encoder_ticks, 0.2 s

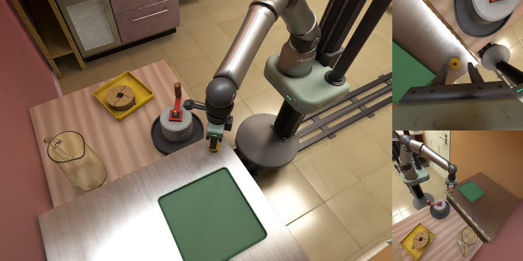R joints -8 36 23 77 -15 69 -109, 595 225 193, 2 -1 -100, -63 -78 -1, 49. Torso joints 525. Base. Camera 858 595 944, -25 -48 -84, -88 48 0
1955,2461,2304,2927,1876,2827,808,49,525,0,0,2048

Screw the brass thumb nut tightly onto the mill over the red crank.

1955,2473,2310,2910,1885,2839,805,49,525,0,0,2048
